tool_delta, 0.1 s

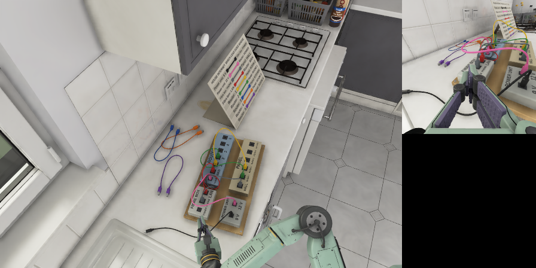R -63 1092 429, -21 28 94, 98 6 20, 0. Base. Camera 1197, -5 79 61, 100 6 0

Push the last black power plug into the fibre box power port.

B500500500
